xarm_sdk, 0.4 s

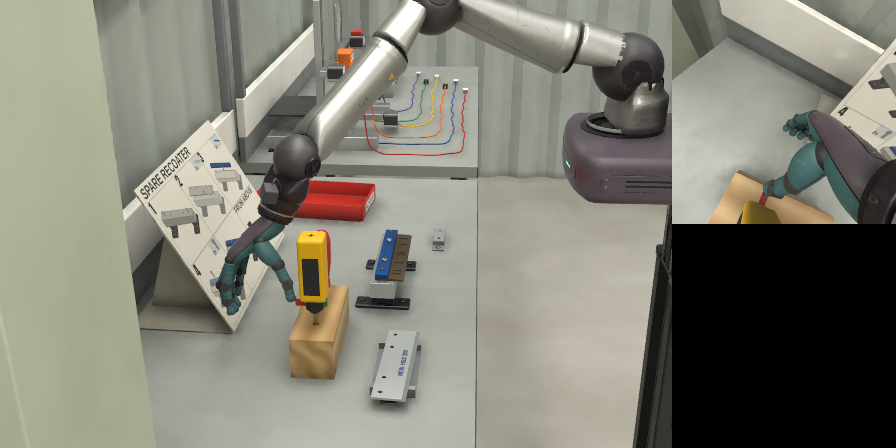R 651 309 108, -25 26 -93, 97 2 -26, 86, tips 15 -4 124, 21 98 125, 4 97 125, -12 98 122, -28 98 106. Base. Camera 330 1484 752, 15 -91 -39, -99 -15 -3
arm.set_servo_cartesian([650.9, 309.4, 108.5, -164.7, -14.5, 87.0])
arm.set_gripper_position(763)
arm.move_thumb(15.0, -3.7, 124.1)
arm.move_index(21.0, 97.6, 125.2)
arm.move_middle(4.1, 97.4, 125.3)
arm.move_ring(-12.4, 97.8, 121.7)
arm.move_little(-28.1, 98.1, 105.5)
base.move(0.0, 0.0, 0.0)

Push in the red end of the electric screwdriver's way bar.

arm.set_servo_cartesian([637.1, 308.8, 102.0, -164.6, -14.3, 87.0])
arm.set_gripper_position(760)
arm.move_thumb(15.1, -4.0, 124.0)
arm.move_index(21.0, 97.6, 125.0)
arm.move_middle(4.0, 97.2, 125.3)
arm.move_ring(-12.5, 97.6, 121.7)
base.move(-0.2, 0.0, 0.0)
